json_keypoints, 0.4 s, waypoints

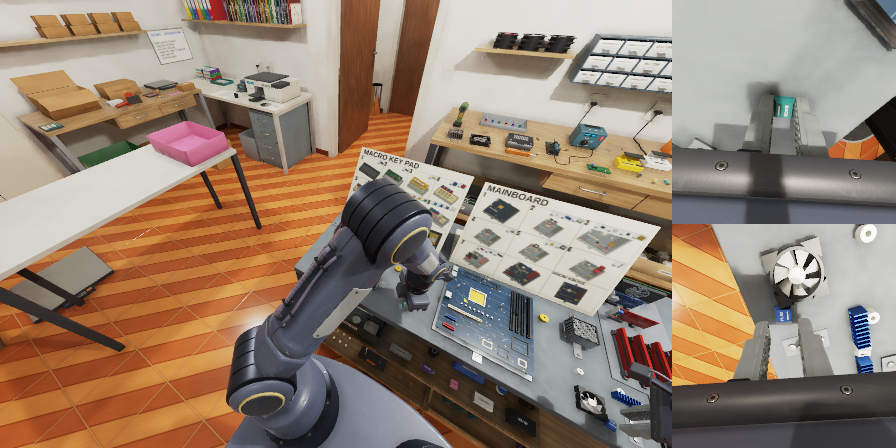R 387 -487 55, 1 0 -100, 97 -22 1, 24. L 425 8 13, 0 0 -100, -83 -56 0, 17. Base. Camera 43 39 695, 60 35 -71, 50 -86 0
{"right": {"points": [386.1, -487.4, 174.5, 365.7, -482.3, 54.4, 408.5, -492.0, 54.7]}, "left": {"points": [424.5, 7.9, 132.5, 409.5, -2.2, 12.5, 440.0, 18.4, 12.6]}, "base": [0.0, 0.0, 0.000]}

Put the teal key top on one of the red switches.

{"right": {"points": [385.5, -487.5, 174.9, 365.1, -482.3, 54.7, 407.9, -492.1, 55.1]}, "left": {"points": [425.6, 16.9, 176.0, 417.0, 11.9, 56.0, 434.3, 22.5, 56.1]}, "base": [0.1, 0.0, 0.000]}
